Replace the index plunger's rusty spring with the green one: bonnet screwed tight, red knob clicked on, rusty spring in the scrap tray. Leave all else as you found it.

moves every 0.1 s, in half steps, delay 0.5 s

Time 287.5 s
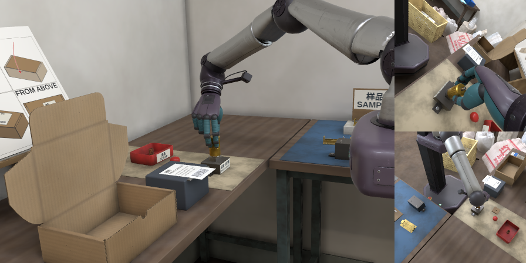C514 R506583551501600500475500403025t515524624i524563626m506564625r490542557l478541551e556497514

R500496498500642502500e554394463
R500496498500644500500
R502498498500644500500
R502498498500644500500
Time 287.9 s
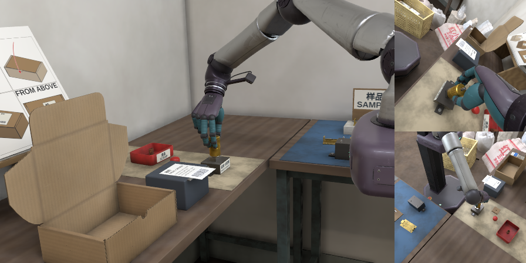C514 R506583551501600500442501419024t515523624i525562626m507563625r490542556l478542551e562488513

R502498498500644500500
R503498496500642500500t505524494i497489496m499494498
R505498495502638498500
R503498494502632498500t507523494e417468431
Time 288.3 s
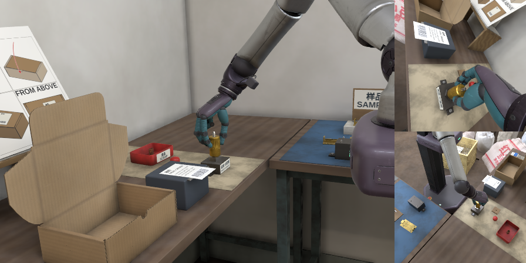C514 R505583551500600500401500485024t513523625i525561626m507563624r490543556l478542551e569472507

R503496496502628498500e414484439
R503498496502628498500
R503498494500632498500
R503498494500636498500
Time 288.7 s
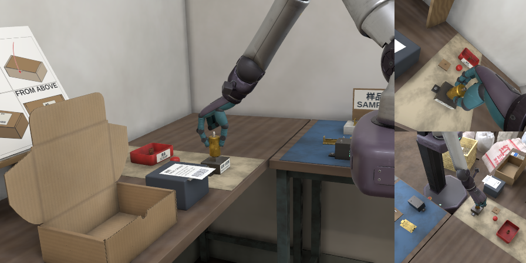C514 R506583552500600499420500560024t512523624i524561626m506564625r490543556l478542551e568463499

R501498492498640498500
R501498492498642500500
R500498492498642500500i497486495
R500498492498642500500
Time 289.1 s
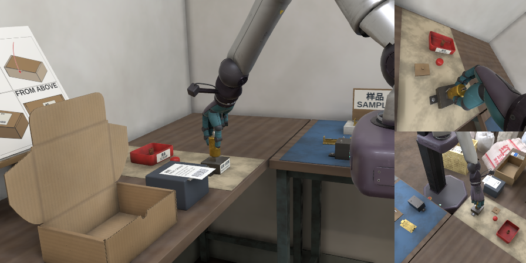C514 R506583552499600500481500598024t514524624i524562626m506564625r490543556l478542551e555461491

R498498491498642498500
R498498491498642500500
R497498493498614500500t501511498i499492498m500496499
R497498493498566500500t499500500i500499500m500499500
